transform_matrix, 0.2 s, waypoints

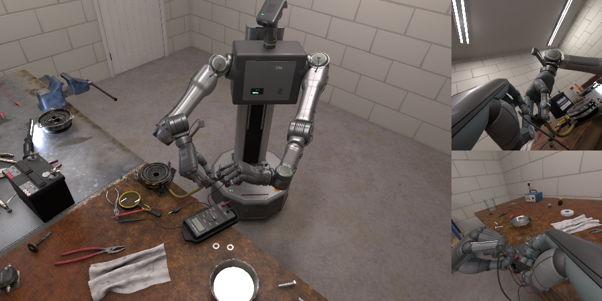R 747 -316 985, 14 65 -75, 97 -25 -3, 10, tips 15 42 148, 28 70 149, 11 71 150, -12 52 66, -26 50 60. L 765 -290 998, 11 -88 -45, -1 46 -89, 0, tips 21 -45 127, 23 -64 130, 8 -54 74, -12 -51 66, -26 -50 60. Camera 1544 -342 1843, -74 7 -66, 6 100 4
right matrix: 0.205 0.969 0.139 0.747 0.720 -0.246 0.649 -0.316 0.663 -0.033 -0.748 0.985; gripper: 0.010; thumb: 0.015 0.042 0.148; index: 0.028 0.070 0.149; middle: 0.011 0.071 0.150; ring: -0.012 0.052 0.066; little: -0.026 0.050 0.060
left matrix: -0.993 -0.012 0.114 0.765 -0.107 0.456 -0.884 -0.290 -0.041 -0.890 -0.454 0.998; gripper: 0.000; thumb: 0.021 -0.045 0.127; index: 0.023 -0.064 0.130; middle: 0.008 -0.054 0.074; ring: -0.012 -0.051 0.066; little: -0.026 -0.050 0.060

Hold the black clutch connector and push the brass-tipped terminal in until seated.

right matrix: 0.191 0.972 0.141 0.748 0.717 -0.236 0.656 -0.313 0.671 -0.024 -0.741 0.988; gripper: 0.000; thumb: 0.023 0.080 0.131; index: 0.025 0.053 0.142; middle: 0.007 0.051 0.140
left matrix: -0.994 -0.014 0.111 0.763 -0.105 0.455 -0.884 -0.293 -0.038 -0.890 -0.454 0.997; thumb: 0.024 -0.066 0.116; index: 0.026 -0.044 0.116; middle: 0.008 -0.053 0.075; ring: -0.012 -0.051 0.067
